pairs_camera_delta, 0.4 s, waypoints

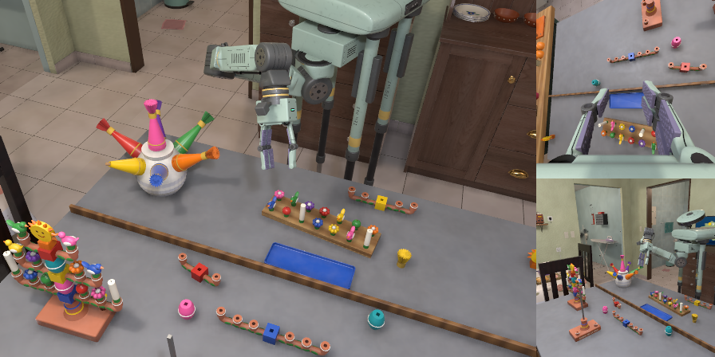R 28 -41 1145, 7 99 12, -88 0 48, 53. Base. Camera 1085, 3 -75 -66

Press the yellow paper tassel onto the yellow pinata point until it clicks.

position x=+133 y=+43 z=+79 rotation rx=+3.0 ry=-8.6 rz=+23.4 grip=+1
